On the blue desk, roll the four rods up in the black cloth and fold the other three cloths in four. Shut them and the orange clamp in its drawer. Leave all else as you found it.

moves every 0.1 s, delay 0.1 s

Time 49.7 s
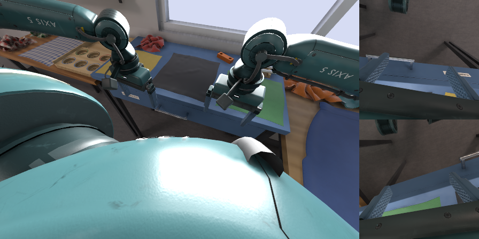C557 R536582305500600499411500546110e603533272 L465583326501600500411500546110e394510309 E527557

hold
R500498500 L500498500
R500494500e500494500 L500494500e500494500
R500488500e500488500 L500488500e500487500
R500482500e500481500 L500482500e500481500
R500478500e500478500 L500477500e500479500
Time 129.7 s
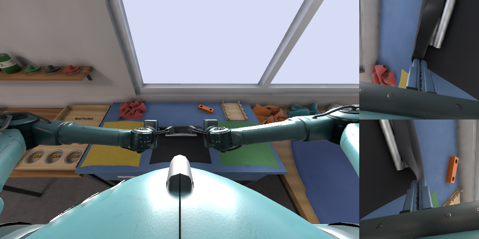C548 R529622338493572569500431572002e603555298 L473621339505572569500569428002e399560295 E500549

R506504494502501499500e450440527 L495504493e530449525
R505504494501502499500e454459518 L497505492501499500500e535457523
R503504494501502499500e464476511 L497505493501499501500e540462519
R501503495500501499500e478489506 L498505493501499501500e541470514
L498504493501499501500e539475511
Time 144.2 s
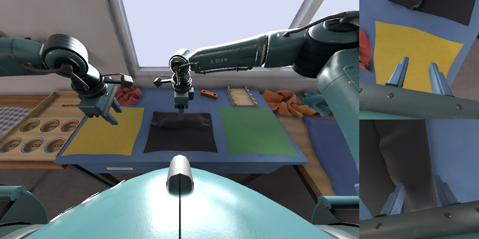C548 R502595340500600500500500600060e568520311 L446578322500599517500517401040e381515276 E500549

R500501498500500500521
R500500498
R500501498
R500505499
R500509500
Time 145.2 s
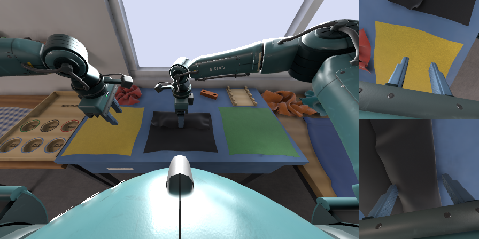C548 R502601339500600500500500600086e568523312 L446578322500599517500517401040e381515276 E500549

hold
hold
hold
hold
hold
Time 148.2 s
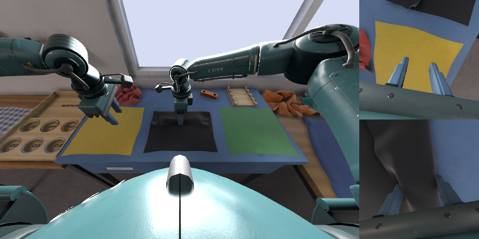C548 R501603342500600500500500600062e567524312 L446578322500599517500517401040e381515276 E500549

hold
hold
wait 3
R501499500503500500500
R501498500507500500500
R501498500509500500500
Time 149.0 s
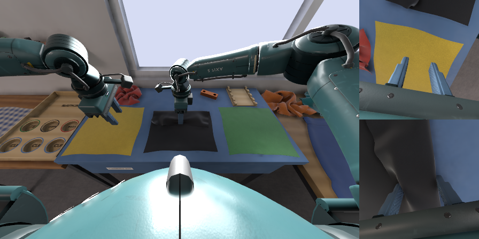C548 R501603342500600501500499600062e567524312 L446578322500599517500517401040e381515276 E500549

R500499499508501500496
R500499498508501500500e500488497
R500498497508500500496
R500498497508500500496
R500498498508500500496
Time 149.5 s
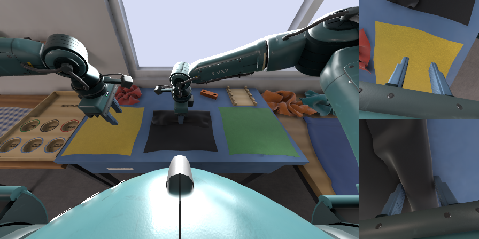C548 R502601341500599517500483599054e568518311 L446578322500599517500517401040e381515276 E500549

R500498498509500500496
R500498498510500500496
R500498498510500499496
R499497498509500500496
R499499498506500500496
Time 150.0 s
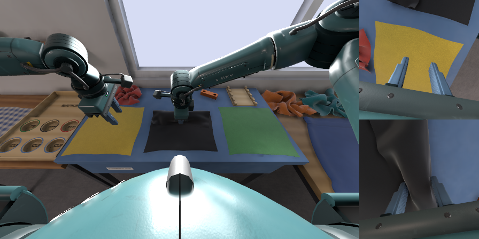C548 R502600340500594533500467594044e568514310 L446578322500599517500517401040e381515276 E500549

R500500499502500500496
R500500500500500500496
R500499501500500500496
R500500501500500500496
R500500500500500500496
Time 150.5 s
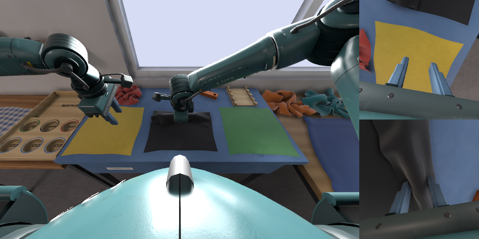C548 R502600340500593538500462593034e567513309 L446578322500599517500517401040e381515276 E500549

hold
hold
hold
R501500500493500500500
R501499501486500500500
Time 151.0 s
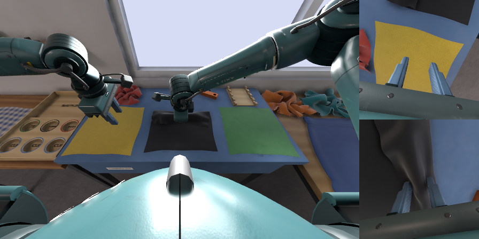C548 R502600340500593538500462593030e567513309 L446578322500599517500517401040e381515276 E500549

R500499501482500500500
R499499500482499500503
R500499500482499500500
R500499500483500500500
R500500500489500500500
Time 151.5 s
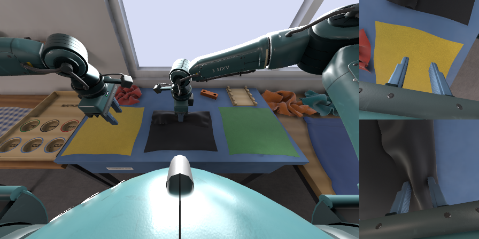C548 R502599340500600509500491600033e569518311 L446578322500598517500517402040e381515276 E500549

R500500500
hold
R500500500500500500494
hold
R500500501500500500496
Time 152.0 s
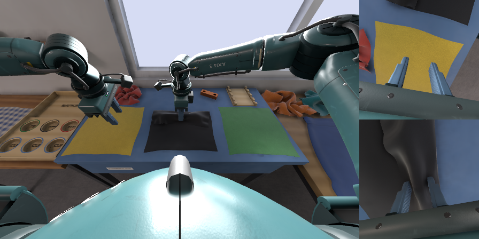C548 R502599340500600500499500600028e568521312 L446578322500599517500517401040e381515276 E500549

hold
hold
hold
R500500500500500500494
hold
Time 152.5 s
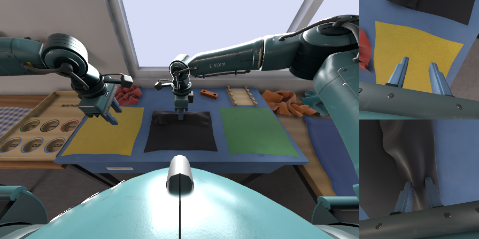C548 R502599340500600500499500600024e568521312 L446578322500599517500517401040e381515276 E500549

R500500500500500500497
hold
R500500500500500500494
R500500501
hold
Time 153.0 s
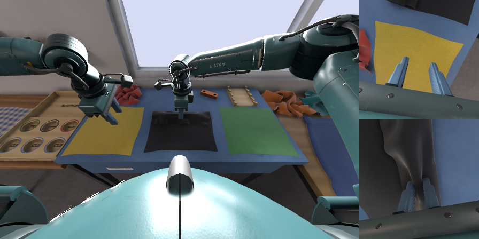C548 R502599340500600500499500600017e568521312 L446578322500599517500517401040e381515276 E500549

hold
hold
hold
R500497500508500500500
R499494499515500500500e504479494
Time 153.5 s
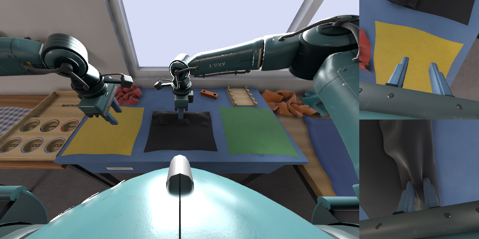C548 R502599341500600500499500600017e568521312 L446578322500599517500517401040e381515276 E500549

R499492498519500501500
R500493497518500500500
R500494497517501500500
R499495496516500500500
R500497495516500500500
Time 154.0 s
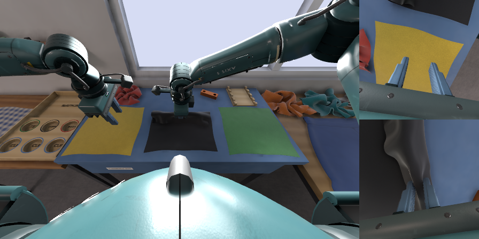C548 R502596339500595532500468595017e568511309 L446578322500599517500517401040e381515276 E500549

R500497495516500500500
R500497496516500500500
R500497496516500500500
R500499495515500500500
R500500495514500500500
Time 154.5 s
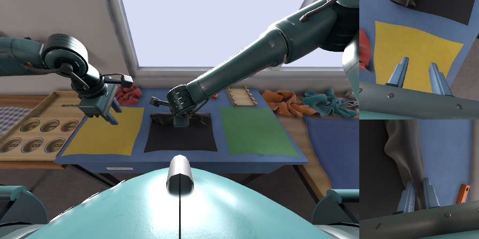C548 R502594337499582557500443582017e564506307 L446578322500599517500517401040e381515276 E500549

R500500495514500500500e483500501
R500500495514501500500e481501501
R500500495514501499500
R500501495512500499500
R500500497508500500500
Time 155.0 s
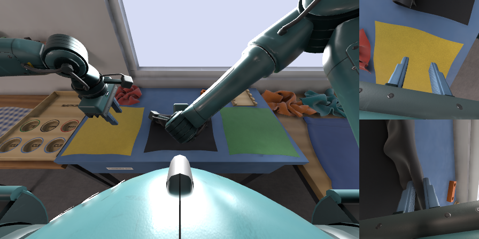C548 R502594335500565576500424565017e556507307 L446578322500599517500517401040e381515276 E500549

hold
hold
hold
hold
R500501498501500500500
R500502496
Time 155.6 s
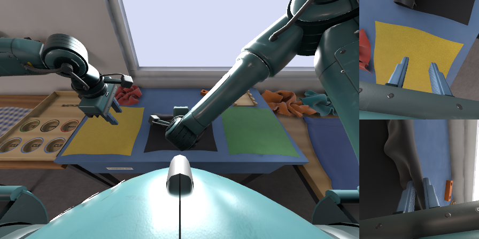C548 R502594334500561579500421561017e553508308 L446578322500599517500517401040e381515276 E500549

R500502495502500500500
R500502496
R500502496502500500500
R501502496
R500502495502500499500
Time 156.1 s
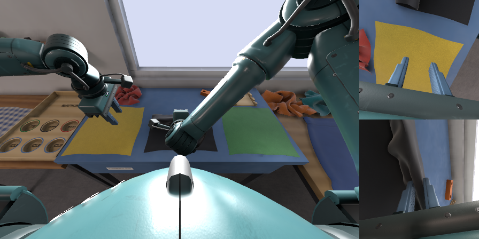C548 R502595332500559581500419559017e551509308 L446578322500599517500517401040e381515276 E500549

R500502495
R500503494501500500500
R500503494
R500503494
R500503494
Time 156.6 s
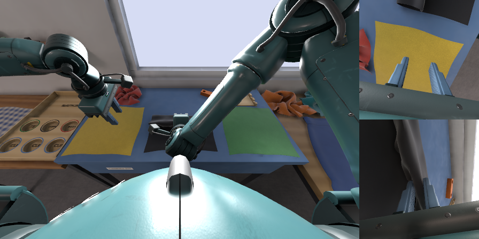C548 R502597329500558582500418558017e549511309 L446578322500599517500517401040e381515276 E500549

R500503494
R500503494
R500503494
R500503494
R500502496
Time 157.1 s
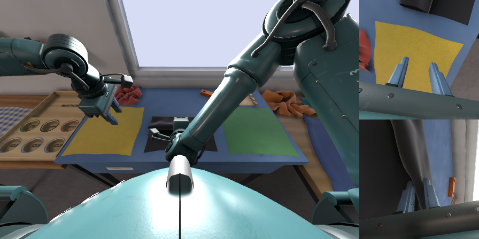C548 R502598326500558582500418558017e547513309 L446578322500599517500517401040e381515276 E500549

hold
hold
hold
hold
R500501500494500500500
R500502500488500500500
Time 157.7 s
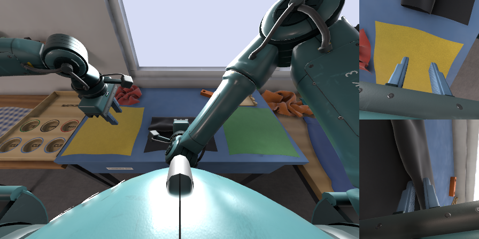C548 R502599325500558581500419558017e546513309 L446578322500599517500517401040e381515276 E500549

R500502500485500500500e521489499
R500502499484499500500
R500502499485499500500
R500502500486500501500
R500502500486500501500
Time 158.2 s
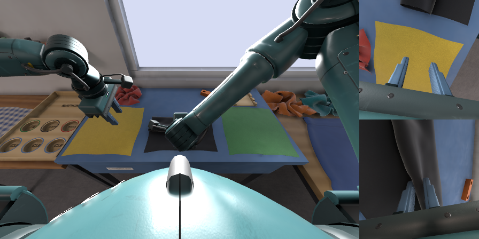C548 R502600325500577563499437577017e556510309 L446578322500599517500517401040e381515276 E500549

R500502500486500500500
R499502500486500500500
R499502500487500500500
R500501500492500501500
hold
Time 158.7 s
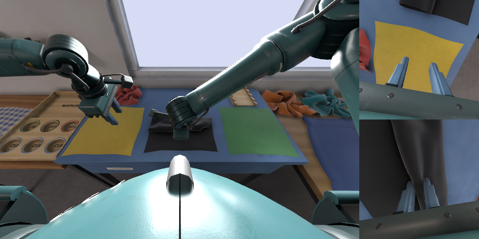C548 R501601325500590543500457590017e564510308 L446578322500599517500517401040e381515276 E500549

R500500500
hold
hold
R500500500500500500510
R500500500500500500506
hold
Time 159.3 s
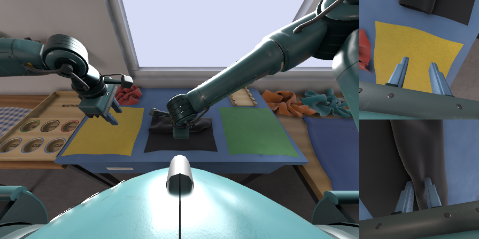C548 R501601325499590543500457590025e565510309 L446578322500599517500517401040e381515276 E500549

hold
hold
hold
R500499498
R501495496
R501491495500500499500
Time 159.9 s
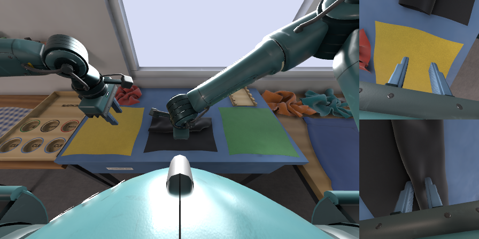C548 R501601325499591543500457591023e565510308 L446578322500599517500517401040e381515276 E500549

R500489495e500490496
R499490499497500500497e503492496
R500491506491500500500
R501492511486500500500
R500492513484500500500
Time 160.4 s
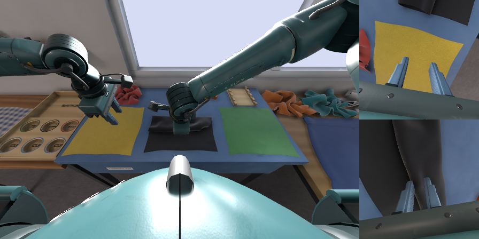C548 R502596325500594535500465594020e567506307 L446578322500599517500517401040e381515276 E500549

R500492512485500500495
R500492512485500500500
R500493512485500499497
R500493513485500499500
R500494509488500500500
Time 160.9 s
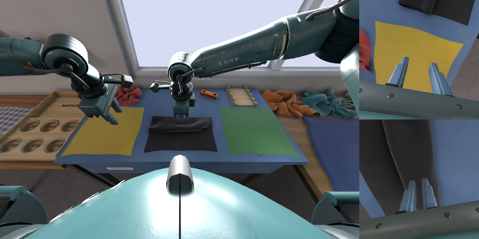C548 R502592331501600508500492600012e570511308 L446578322500598517500517402040e381515276 E500549

R500497504
R500500501498500500500
hold
hold
hold
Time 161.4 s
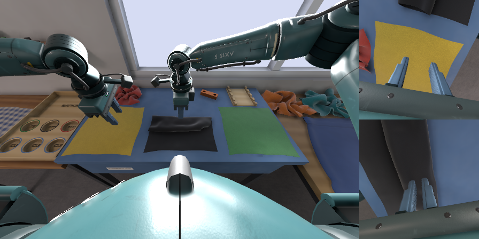C548 R502590333501600499500501600012e570514309 L446578322500599517500517401040e381515276 E500549

R500505504501500500496
R500511508
R500515510501500501497
R500515510
R501512507
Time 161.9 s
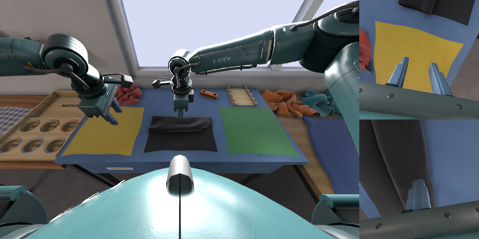C548 R501595336500600500500500600000e569517310 L446578322500599517500517401040e381515276 E500549

R500509502
R500507500
R500506500
R500504500
hold
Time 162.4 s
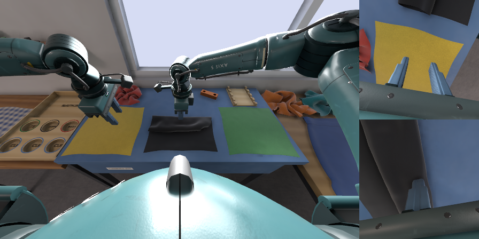C548 R502599337500600501500499600000e569520311 L446578322500599517500517401040e381515276 E500549

hold
hold
R500500497
R500500493
R500500492
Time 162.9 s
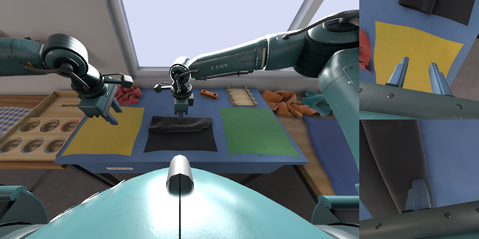C548 R502599336500600501500499600000e569520311 L446578322500599517500517401040e381515276 E500549

R500501492
R500501492
R500501491e500495499
R500501491
R500501491
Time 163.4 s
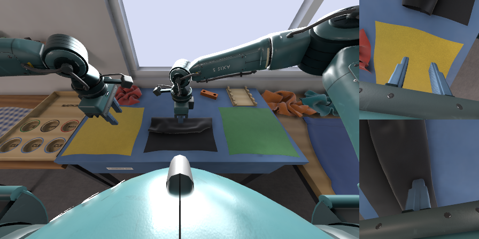C548 R502599332500600501500499600000e569518311 L446578322500598517500517402040e381515276 E500549

R501501492
R500501491
R500501491
R500502492
R500502492
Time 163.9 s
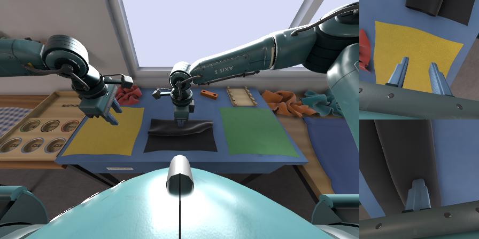C548 R502599328500600501500499600000e570517310 L446578322500599517500517401040e381515276 E500549

R500502491
R500502491
R500501491
R500501491
R500501491
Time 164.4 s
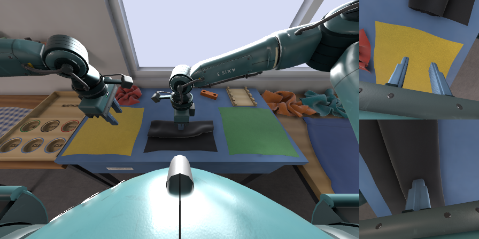C548 R502599323500600501500499600000e571516310 L446578322500599517500517401040e381515276 E500549

R500501491
R499501492
R499501492
R500501491
R500501491
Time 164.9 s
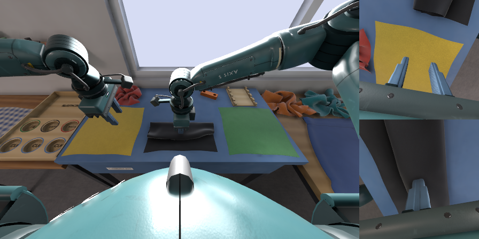C548 R502599319500600501500499600000e571515310 L446578322500599517500517401040e381515276 E500549

R500501491
R500500492
R500500492
hold
hold
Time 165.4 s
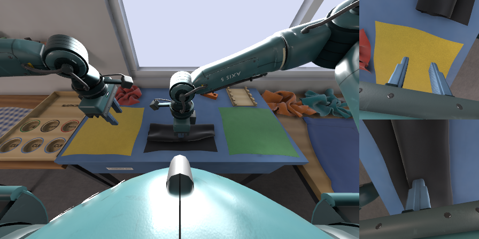C548 R502599315500600501500499600000e571514309 L446578322500599517500517401040e381515276 E500549

hold
hold
hold
R499492502500500500515
R499486504500500500531
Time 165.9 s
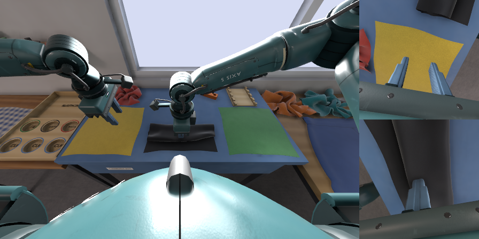C548 R502599315500600501500499600000e571514309 L446578322500599517500517401040e381515276 E500549

R499488505
R500496504500500500536
R500500504
R500500504500500500534
R500500504
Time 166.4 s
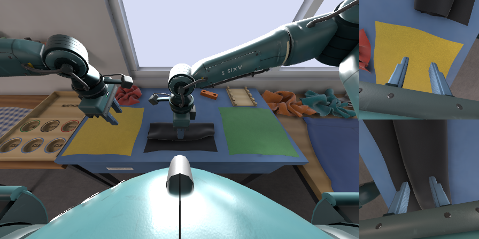C548 R502595317500600501500499600043e572513309 L446578322500599517500517401040e381515276 E500549

R500501504500500500533
R500501504
R500501504500500500531
R500500503
R500501503
